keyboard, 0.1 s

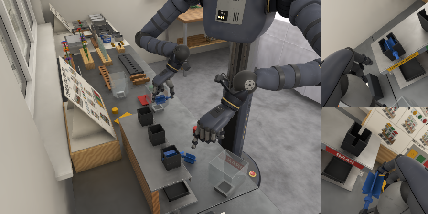R -18 610 978, 2 100 -6, -95 0 -30, 52, tips 15 3 125, 16 95 127, 6 45 63, -10 42 56, -22 42 51. L 131 556 616, -1 100 -1, 91 2 42, 65, tips 15 7 124, 15 -102 125, 6 -43 74, -10 -40 66, -21 -39 60. Base. Camera 819, -3 56 83, 100 5 0

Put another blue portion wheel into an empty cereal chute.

R> a12 r17 s18 q1 x15
